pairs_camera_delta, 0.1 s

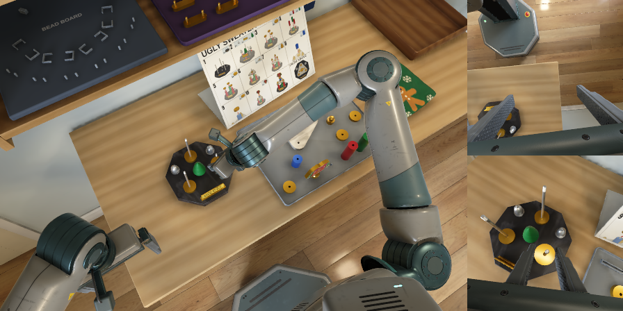R -52 19 1046, -36 12 93, 61 -72 33, 40. L -226 235 711, 1 42 91, -84 50 -22, 128. Base. Camera 1054, -1 -42 -91

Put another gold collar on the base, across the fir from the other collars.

R: position x=+0 y=+17 z=+35 rotation rx=+0.0 ry=-0.1 rz=+0.0 grip=-10 | L: position x=+0 y=+0 z=+0 | base forward=+0 left=+0 turn_left=+0.0
